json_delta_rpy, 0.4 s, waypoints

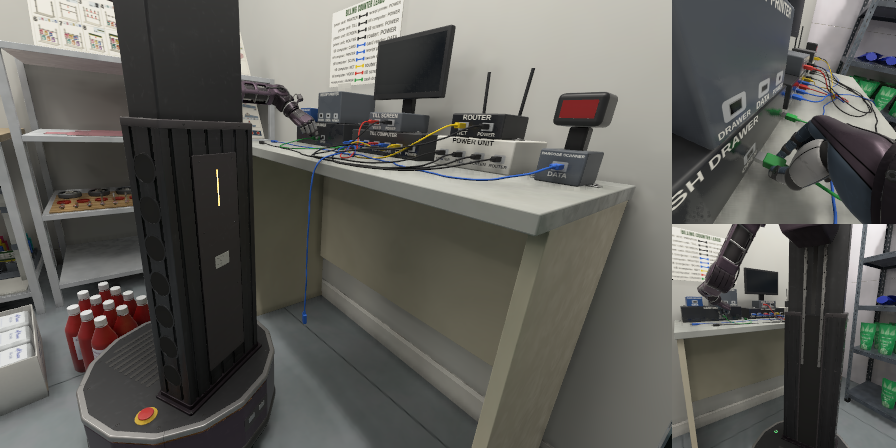R -116 -569 886, -28 -44 -86, -87 49 3, 4, tips 14 28 105, 14 50 106, 6 38 53, -9 36 47, -18 35 42. Base. Camera -684 530 939, 36 -88 -31, -92 -40 6

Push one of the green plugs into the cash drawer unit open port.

{"arm": {"position": {"x": -2.0, "y": -7.8, "z": 4.5}, "rotation": {"roll": 0.7, "pitch": -0.9, "yaw": 1.2}, "grip": 0.00, "thumb": {"thumb_x": 1.7, "thumb_y": 14.3, "thumb_z": -5.0}, "index": {"index_x": 2.2, "index_y": -16.1, "index_z": -6.2}, "middle": {"middle_x": 0.0, "middle_y": -0.9, "middle_z": 0.8}, "ring": {"ring_x": -0.1, "ring_y": 0.2, "ring_z": -0.3}, "little": {"little_x": 0.7, "little_y": -0.9, "little_z": 0.8}}, "base": {"forward": -0.3, "left": 0.2, "turn_left": 0.0}}
